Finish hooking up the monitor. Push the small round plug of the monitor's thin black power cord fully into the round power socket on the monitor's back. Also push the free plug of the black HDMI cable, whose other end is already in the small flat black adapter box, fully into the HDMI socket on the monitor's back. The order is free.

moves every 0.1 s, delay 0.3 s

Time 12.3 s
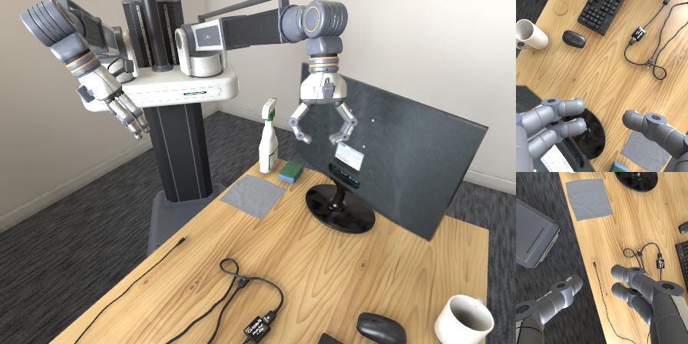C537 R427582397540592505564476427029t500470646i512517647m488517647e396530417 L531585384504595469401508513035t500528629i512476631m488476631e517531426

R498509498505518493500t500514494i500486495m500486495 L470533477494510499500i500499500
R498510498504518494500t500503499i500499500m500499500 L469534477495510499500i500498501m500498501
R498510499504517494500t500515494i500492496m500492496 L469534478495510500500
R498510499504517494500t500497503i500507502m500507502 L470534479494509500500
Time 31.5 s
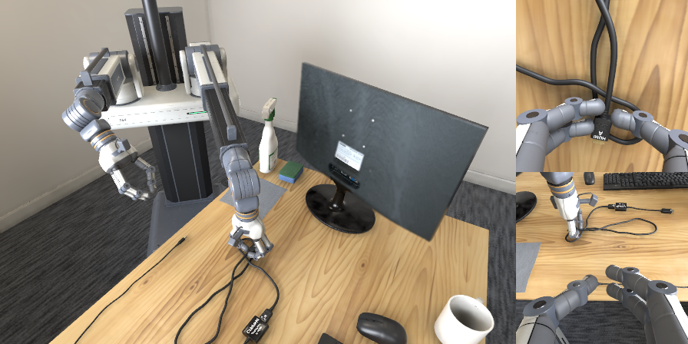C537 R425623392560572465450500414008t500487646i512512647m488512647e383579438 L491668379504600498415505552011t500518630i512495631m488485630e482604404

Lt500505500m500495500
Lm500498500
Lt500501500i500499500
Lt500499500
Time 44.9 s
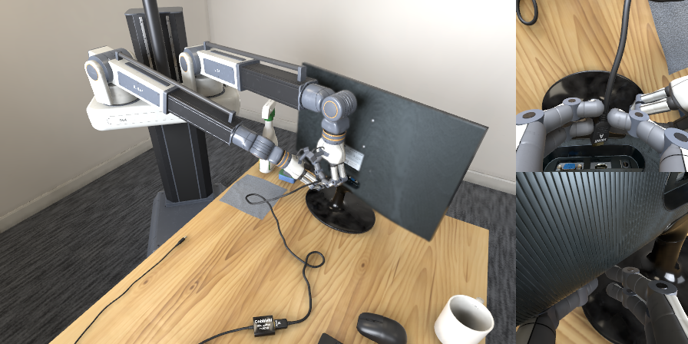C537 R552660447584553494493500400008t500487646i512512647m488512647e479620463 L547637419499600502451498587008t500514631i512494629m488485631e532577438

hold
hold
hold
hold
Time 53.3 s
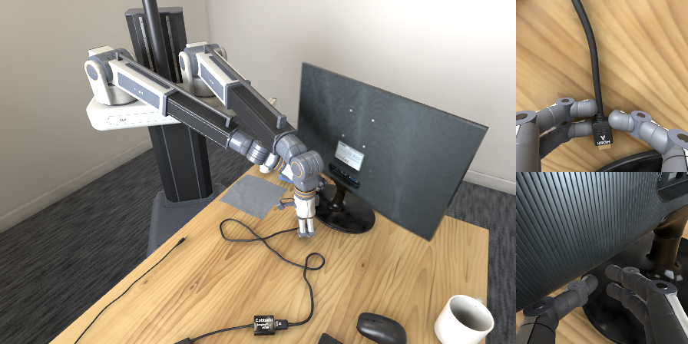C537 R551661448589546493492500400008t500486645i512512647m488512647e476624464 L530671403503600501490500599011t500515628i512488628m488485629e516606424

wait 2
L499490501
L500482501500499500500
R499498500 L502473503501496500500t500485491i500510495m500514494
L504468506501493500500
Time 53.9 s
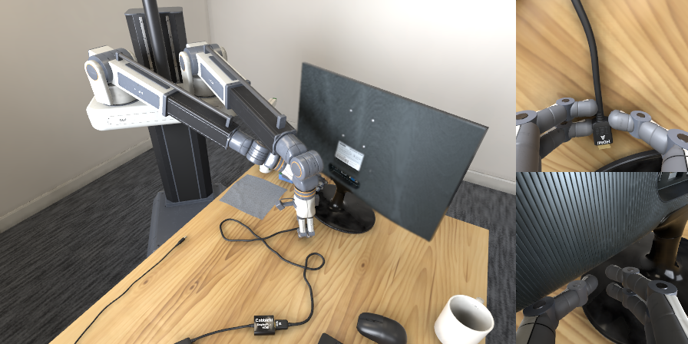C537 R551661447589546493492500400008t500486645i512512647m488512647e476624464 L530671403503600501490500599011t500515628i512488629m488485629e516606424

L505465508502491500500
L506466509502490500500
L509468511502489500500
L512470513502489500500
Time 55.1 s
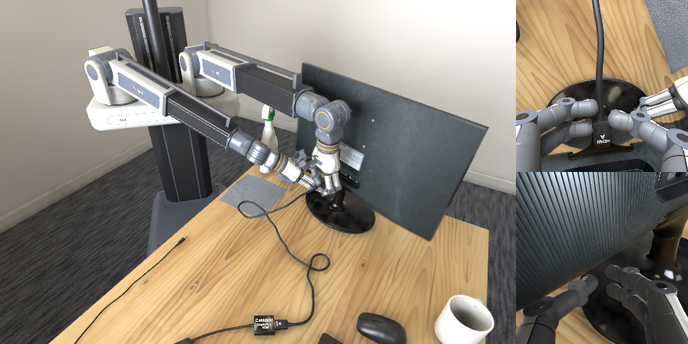C537 R551661447589546493492500400008t500486645i512512647m488512647e476624464 L544640417502600508459494591011t500515629i512488629m488485630e528580432

hold
hold
hold
hold
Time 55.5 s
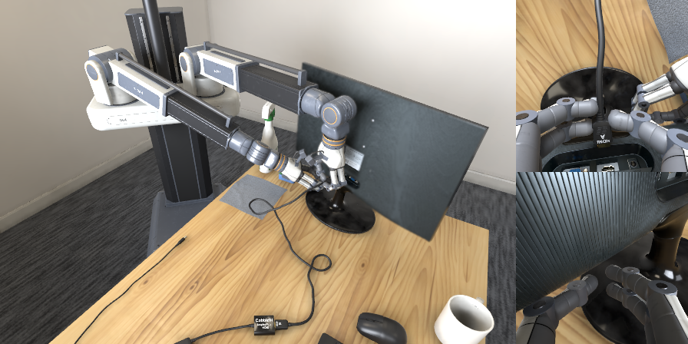C537 R551661447589546493492500400008t500486645i512512647m488512647e476624464 L548639420502600508460494591011t500515629i512488629m488485630e531579435

hold
hold
hold
hold
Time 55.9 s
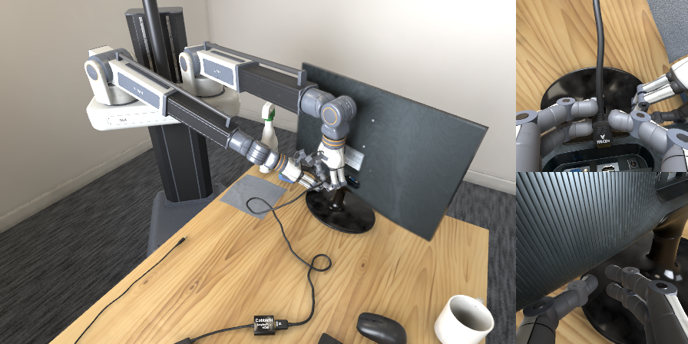C537 R551661447589546493492500400008t500486645i512512647m488512647e476624464 L548639420502600508460494591011t500515629i512488629m488485630e531579435

R499500501
R499503501
R499505501
R499505500
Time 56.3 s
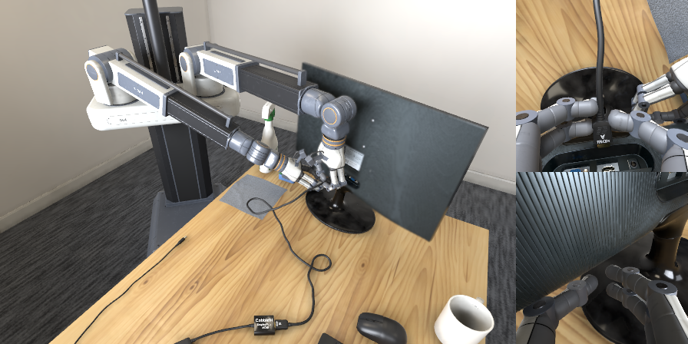C537 R551661447589546493492500400008t500486645i512512647m488512647e476624464 L548639420502600508460494591011t500515629i512488629m488485630e531579435

R499505500
R499505500
R499507501
R499509501
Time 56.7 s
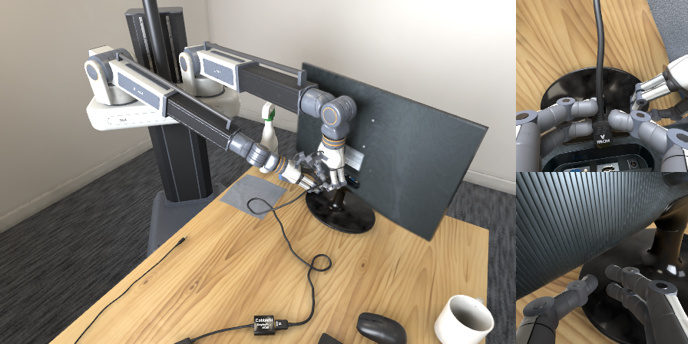C537 R551664447589546493492500400008t500486645i512512647m488512647e476626464 L548639420502600508460494591011t500515629i512488629m488485630e531579435

R499511501m500502501
R499512502
R499512502m500503502
R499513502m500504502
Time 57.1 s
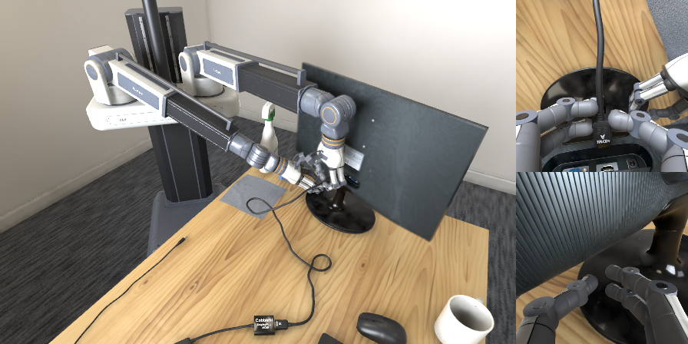C537 R551664447589545492492500400008t500486645i512512647m488511646e476627464 L547639420502600508459494591011t500515629i512488629m488485630e531579435

hold
Rm500505503
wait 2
Rm500506504 L504498502500498500500
L508497504501497500500
L511497506
Rm500507504 L511498506501499500500
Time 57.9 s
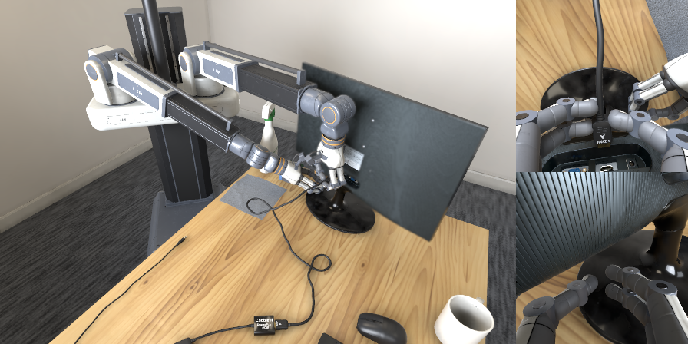C537 R551664447589544492491499400008t500486645i512512647m488511645e476628464 L547639420502600508459494591011t500515629i512488629m488485630e531579435

L510498506
Rm500508504 L509498505500499500500
L506499504
hold
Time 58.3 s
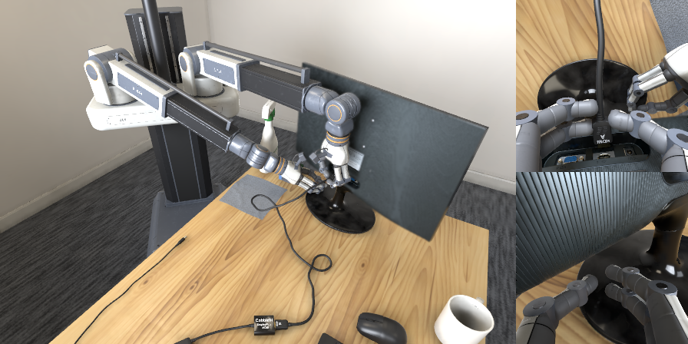C537 R551664447589544492491499400008t500486645i512512647m488511646e476628464 L551638422502600509457493590011t500515629i512488629m488485630e535579436

Rm500509504
hold
hold
Rm500510504
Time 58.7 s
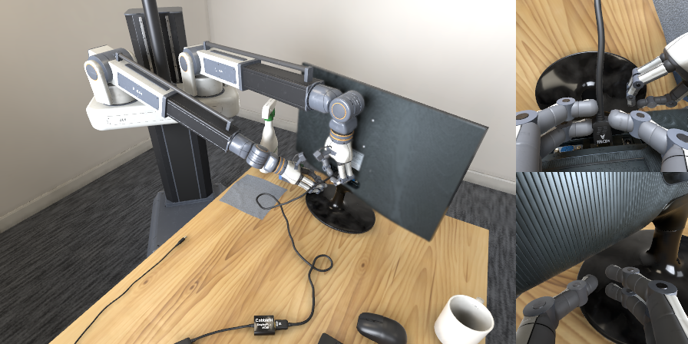C537 R551664447589544492491499400008t500486645i512512647m488511646e476628464 L553638424502600509456493590011t500515629i512488629m488485630e537578438

L501500499
L502501498
Rm500511504
hold
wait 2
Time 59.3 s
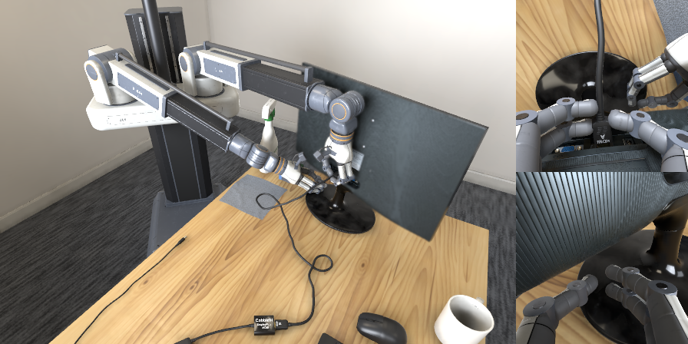C537 R551664447589544492492499400008t500486645i512512647m488511646e476628464 L554638424502600509456493590011t500515629i512488629m488485630e537579438

Rm500511504 L500499500
hold
Rm500512505
L501500500
L501501500
L502501500
L502501500
L502501500
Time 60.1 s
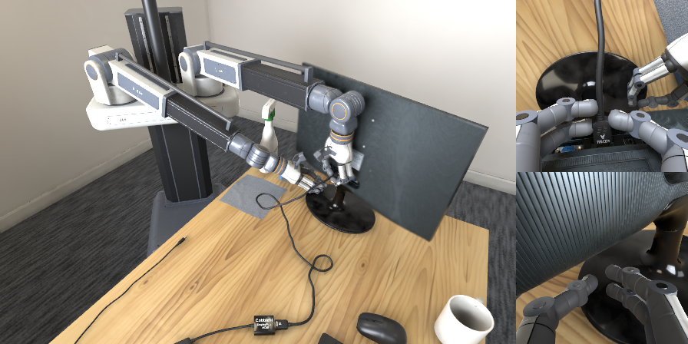C537 R551664447589544492492499400008t500486645i512512647m488512646e476628464 L554638424502600509456493590011t500515629i512488629m488485630e537578438

Rm500513504 L502501500
L502501500
L502501501
L502501501
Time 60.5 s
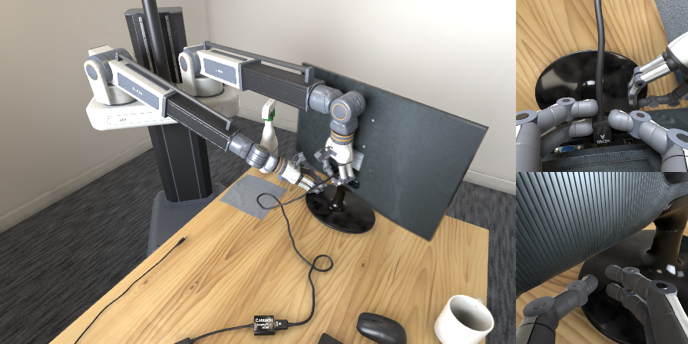C537 R551664447589544492492499400008t500486645i512512647m488512646e476628464 L554638424502600509456493590011t500515629i512488629m488485630e537579438

Rm500513505 L501500499
hold
hold
L500500500
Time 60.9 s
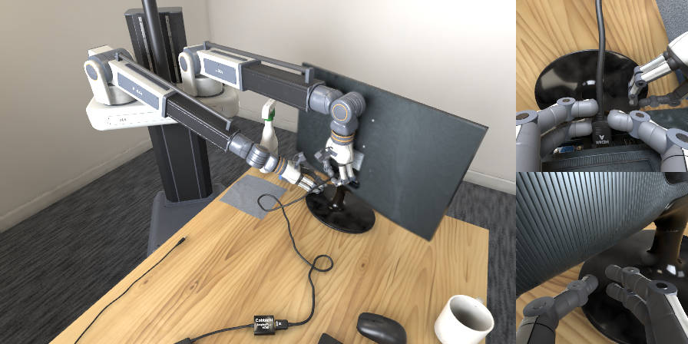C537 R551664447589544492492499400008t500486645i512512647m488512646e476628464 L554639424502600509456493590010t500514628i512488629m488485630e538579438

hold
L501500500
Rm500513505
L501500500499500499500
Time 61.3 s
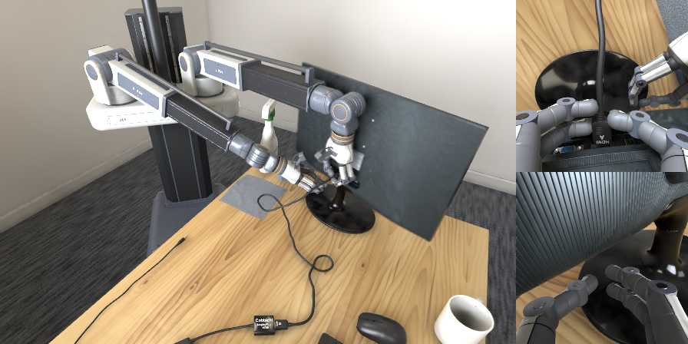C537 R551664447589544492492499400009t500486645i512512647m488512646e476628464 L554638424502600509456493590010t500514628i512488629m488485630e538579438

L502500501498500498500
L502499501498500499500
Rm500514505 L504499501
L505500502
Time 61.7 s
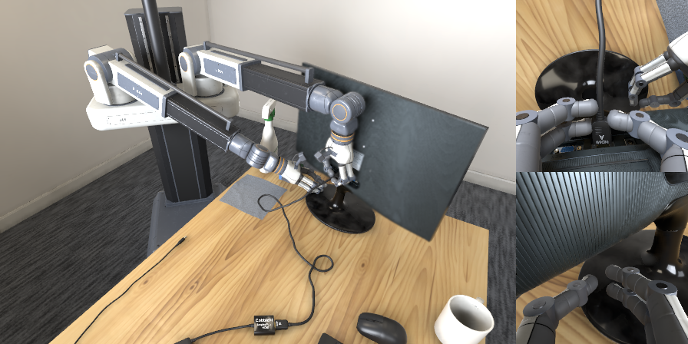C537 R551664447589544492492499400008t500486645i512512647m488512646e476628464 L554639424503600508456494590010t500514628i512488629m488484631e537579438

L505500503
L506500504
L507500504
L507500504
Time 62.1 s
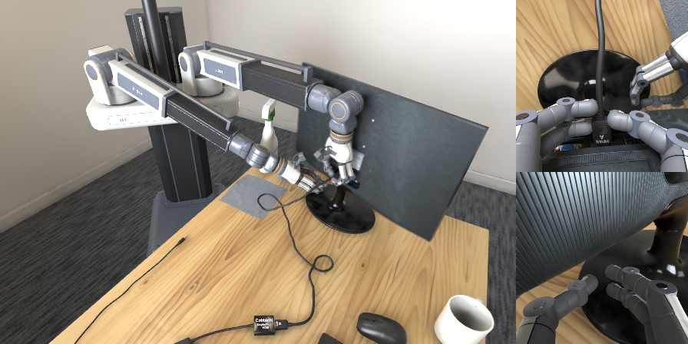C537 R551664447589544492492499400008t500486645i512512647m488512647e476628464 L554638424504600506456496590010t500514628i512488629m488484631e537579439

L508500505
R499514500 L509500506
L510500506500499500500
Rm500514504 L510500506
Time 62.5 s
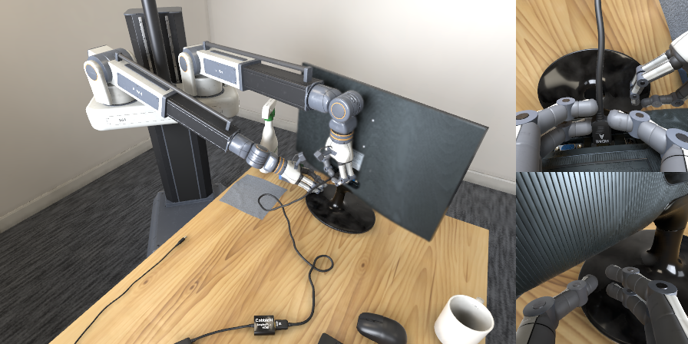C537 R551664447589544492492499400008t500486645i512512647m488512647e476628464 L555638424504600506457496590010t500514628i512488629m488484631e537579440

R500514499 L511500507
Rm500514504 L511500507
L512500507
L513500508
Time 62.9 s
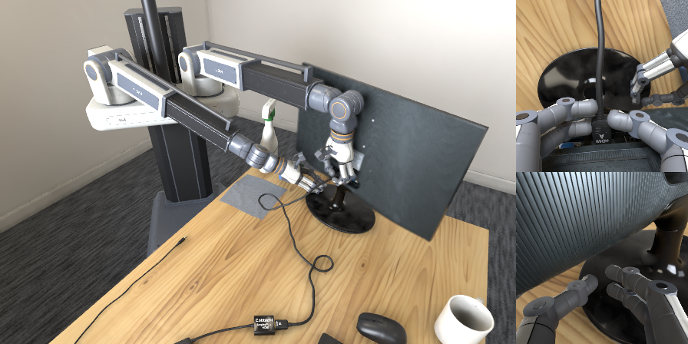C537 R551664448589544492492499400009t500486645i512512647m488513647e476628464 L555638425504600506456496590010t500514628i512488629m488484631e537579440

L501500500
hold
L500500501500500501500
hold
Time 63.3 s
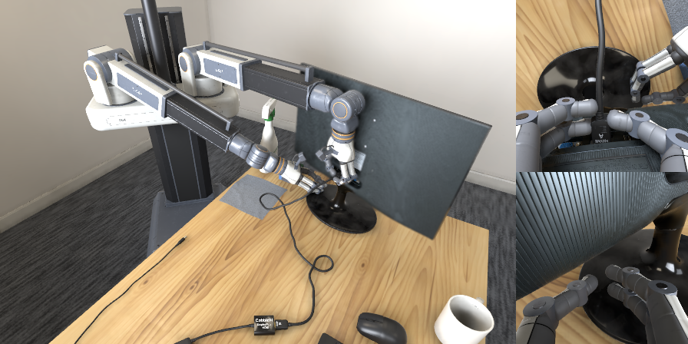C537 R551664447590544492492499400009t500486645i512512647m488514647e476628464 L556638425504600506457496590010t500514628i512488629m488484631e538579441

R500514501m500511504 L501500501
hold
hold
Rm500510504
R499511500 L501500501500498500500
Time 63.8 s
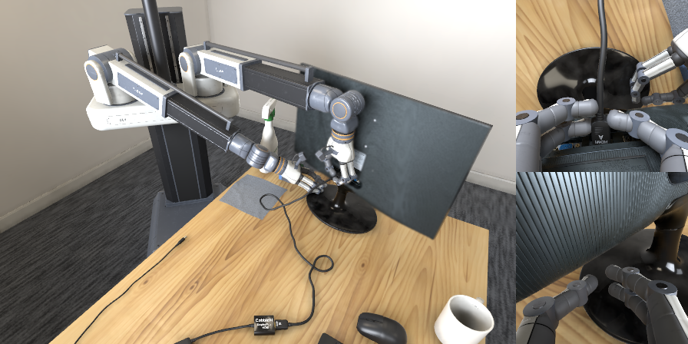C537 R551664447589544492492499400010t500486645i512512647m488515647e476628464 L556638425504600506457496590010t500514628i512488629m488484631e538579440

R499505500m500509504 L501500500500497500500
R501501498 L501500500500496500500
R504498493m500508503 L501500500500495500500
R507497488m500507502 L501499499500495500500
R509498484m500504501 L501499499500495501500
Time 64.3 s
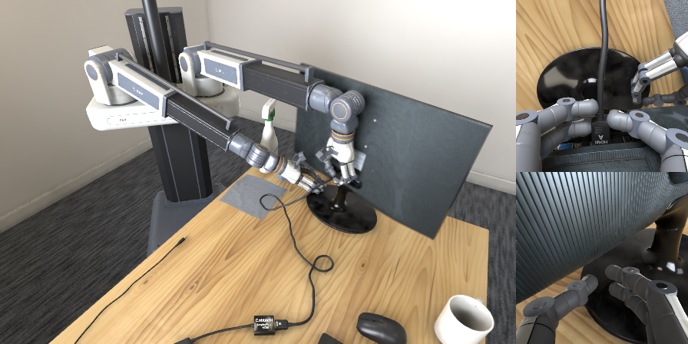C537 R551664448589545493492499400010t500486645i512512647m488516648e476627464 L556639425504600506454496589010t500514628i512488629m488484631e537579440

R507499487m500501500 L501499500500496501500
R504500493m500501500
Rm500500499
Rm500500499
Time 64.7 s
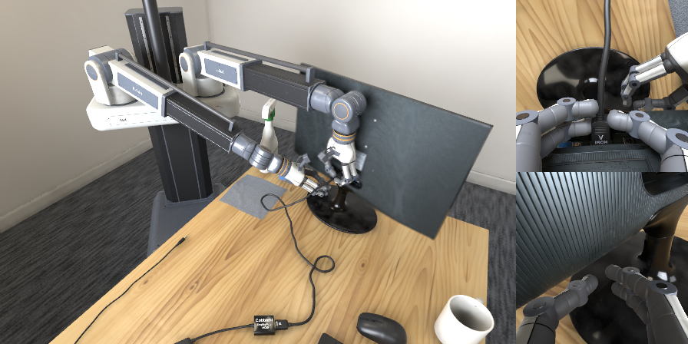C537 R554663442589546493492500400012t500486645i512512647m488518649e479626460 L556639424503600506449496586010t500514628i512489629m488484631e538579440

Rm500500499
Rm500499500
R499501501m500498500
R499503501m500497500
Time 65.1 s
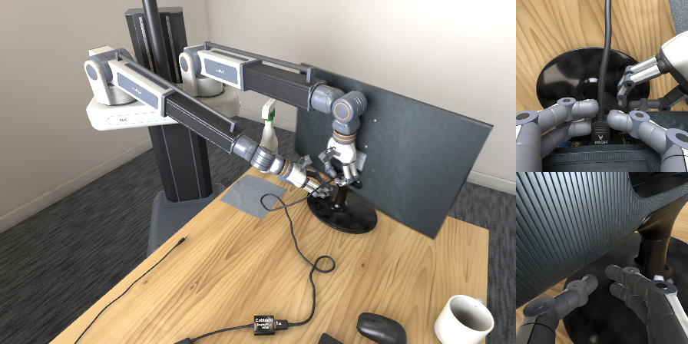C537 R555663441589546493492500400011t500486645i512512647m488517648e480626458 L556639424503600506448496585010t500514628i512489629m488484631e538579439

R499506501m500497499
R499509501m500497499
R499512502m500497499
R499513502
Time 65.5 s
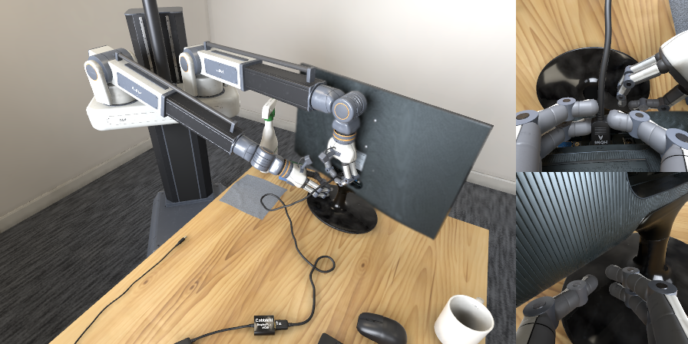C537 R555663441589545492492500400010t500486645i512512647m488515647e480626458 L556638424503600506448496585010t500514628i512489629m488484631e538579439

R498515503m500498500
R498515503m500498501
R498516503
hold
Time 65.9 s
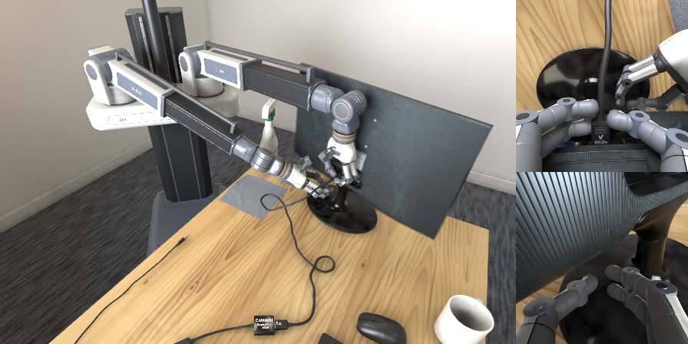C537 R555663441589544492491499400009t500486645i512512647m488513646e480627458 L556638424503600506448496585010t500514628i512489629m488484631e538579439

R499517504
hold
R499517504
Rm500500502
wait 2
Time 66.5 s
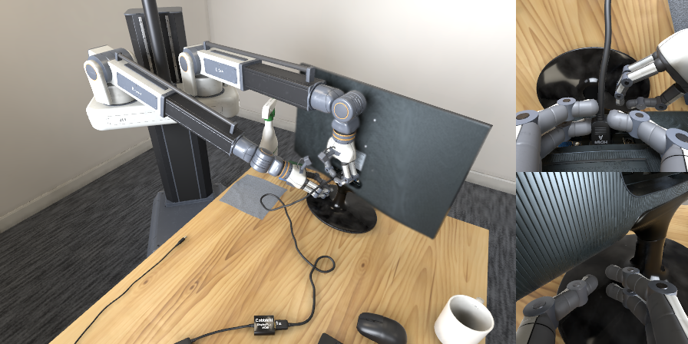C537 R555663440590544491491498400008t500486645i512512647m488512646e480628458 L556638424503600506448496585010t500514628i512489629m488484631e538579439

L502500500
Rm500501502 L504500501500499500500
L505500502
Rm500502502 L506500503501499500500
L507500504
L508500504500498500500
Rm500503503 L509500505
Rm500504503 L510500506
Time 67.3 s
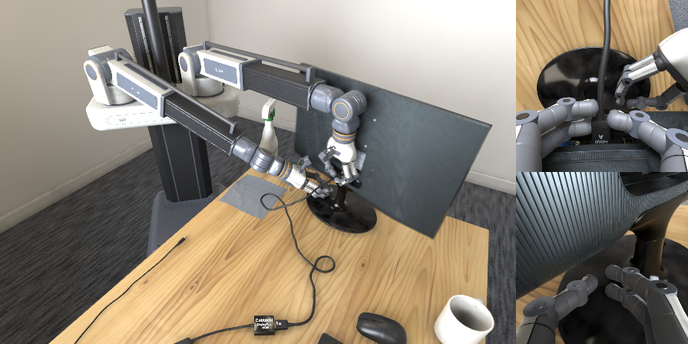C537 R555663441590544491491499400008t500486645i512512647m488511646e480628458 L556638424503600506447496585010t500514628i512489629m488484631e539579440

L511500506
L511501507
Rm500506502
L510500506
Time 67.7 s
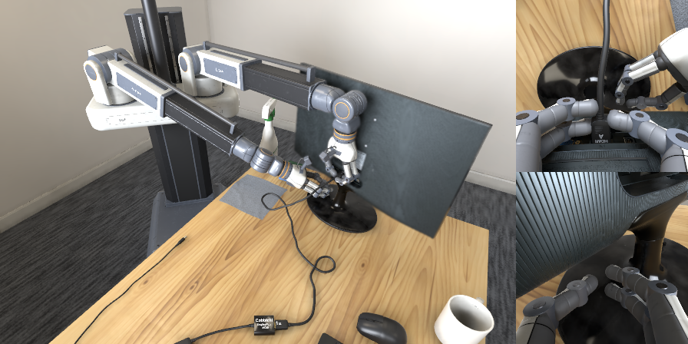C537 R555663441590544492491499400007t500486645i512512647m488510646e480628458 L557638425504600506447497584010t500514628i512488629m488484631e539579440

Rm500507502 L510500505501498501500
R497517501m500508503
L509501505500499500500
Rm500510504
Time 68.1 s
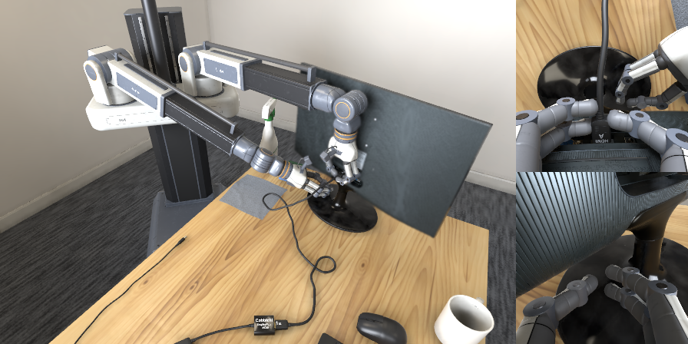C537 R555663441590543492492499400007t500486645i512512647m488510646e480628458 L558638425504600506446497584010t500514628i512488629m488484631e540579440

R498517501m500511504
Rm500512505
Rm500513505
Rm500514505
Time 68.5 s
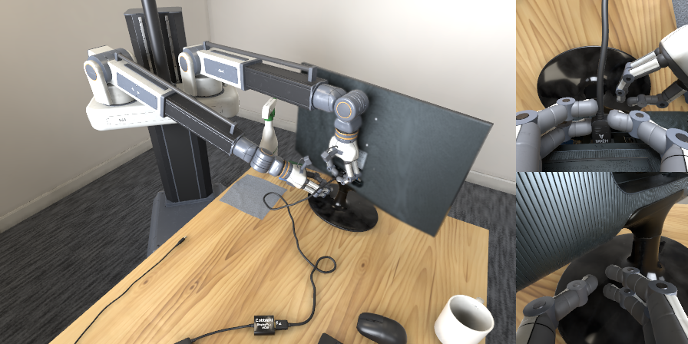C537 R555663441590544492492499400006t500486645i512512647m488508645e480628458 L558638426504600506446497584010t500514628i512488629m488484631e540579441

R497517500m500515505
R495517500m500516505
R493518499m500517505
R492518498m500517506
R492518498m500518506
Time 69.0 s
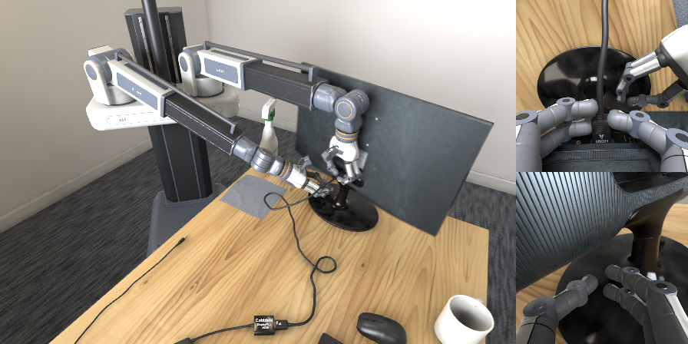C537 R555663441590544492492499400007t500486645i512512647m488509645e480628458 L558638426504600506446497584010t500514628i512488629m488484631e540579441

R492518498m500519506
R493518498m500519506
Rm500520506
Rm500521506
